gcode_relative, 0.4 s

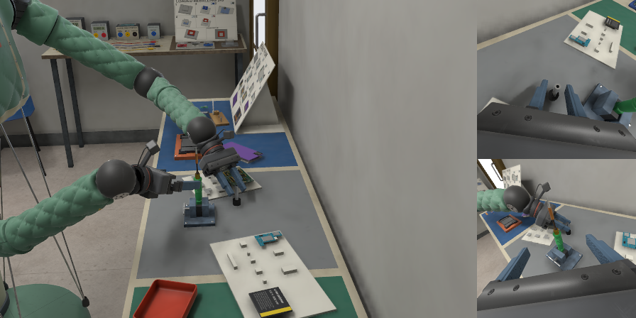R 699 -300 146, 54 75 -37, 81 -58 0, 110. L 841 -174 48, 50 -60 -62, -77 -64 0, 34. Base. Camera 903 -1485 743, -4 91 -42, 100 3 -2

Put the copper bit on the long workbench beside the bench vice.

T2 G91 G1 X-4.4 Y4.9 Z58.6
